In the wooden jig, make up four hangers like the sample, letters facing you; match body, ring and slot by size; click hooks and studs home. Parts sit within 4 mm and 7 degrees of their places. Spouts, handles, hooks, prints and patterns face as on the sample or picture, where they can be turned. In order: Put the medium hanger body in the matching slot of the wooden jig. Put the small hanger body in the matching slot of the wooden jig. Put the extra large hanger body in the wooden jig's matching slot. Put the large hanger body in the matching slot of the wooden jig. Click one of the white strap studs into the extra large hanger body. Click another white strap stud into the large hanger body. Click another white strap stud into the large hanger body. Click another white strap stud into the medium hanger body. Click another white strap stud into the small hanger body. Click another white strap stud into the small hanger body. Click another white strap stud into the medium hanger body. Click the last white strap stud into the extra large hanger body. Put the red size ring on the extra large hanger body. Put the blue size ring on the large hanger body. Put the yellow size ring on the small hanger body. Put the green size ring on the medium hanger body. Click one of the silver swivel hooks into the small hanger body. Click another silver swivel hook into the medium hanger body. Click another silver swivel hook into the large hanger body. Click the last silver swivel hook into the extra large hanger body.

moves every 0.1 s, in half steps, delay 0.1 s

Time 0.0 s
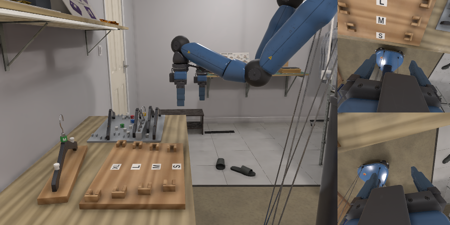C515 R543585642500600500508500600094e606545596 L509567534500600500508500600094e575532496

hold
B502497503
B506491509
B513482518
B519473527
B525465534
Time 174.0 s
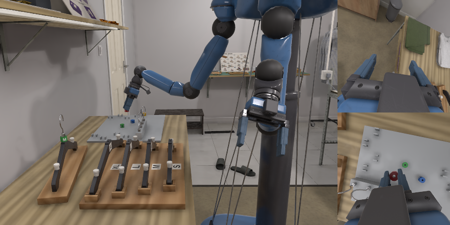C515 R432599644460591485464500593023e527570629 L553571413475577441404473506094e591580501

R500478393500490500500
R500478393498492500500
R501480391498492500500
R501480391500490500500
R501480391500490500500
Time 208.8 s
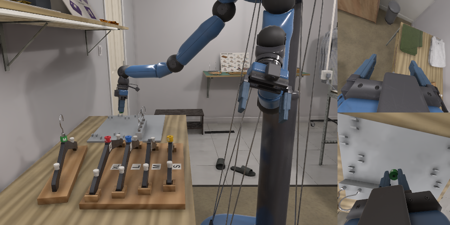C515 R423604657486599495467500595024e506534634 L553547413475577441404473506094e590559500

R500468500e500460500 L502466500e503462505
R500478500e498464501 L500478500e504466509
Re500482500 Le503482507
hold
hold
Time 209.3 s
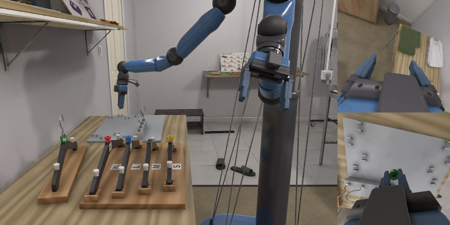C515 R423598657486599495467500595024e506525634 L553541413475577441404473506094e591551502

R500498500
L500498498
R503498495
R508494481
R513492462500498502500
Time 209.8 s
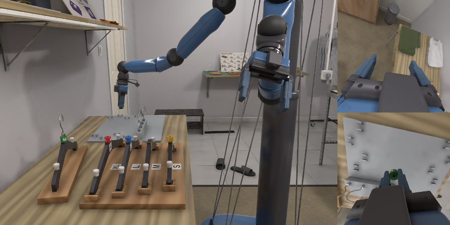C515 R424598656486599495467500595024e506525634 L553541413475577441404473506094e591551501

R521492443
R527488428500498500500
R530486415
R534486405500496498500
R535486403
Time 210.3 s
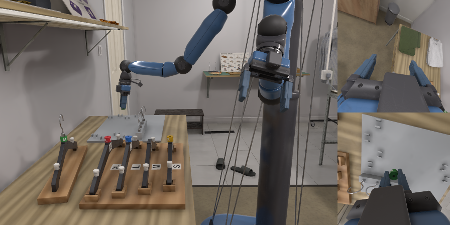C515 R430595637486599495466499594024e516535625 L553541413475577441404473506094e591551501

R535484403498498500500
R535486403498496500500
R535486403
R534486405
R534484405498496500500
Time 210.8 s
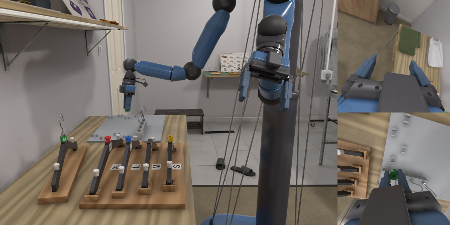C515 R440591610486599495463500593024e527542614 L553541413475577441404473506094e591551501

R535484403
R535486403500498500500
R533486403500496500500
R535486403
R534484405498498500500
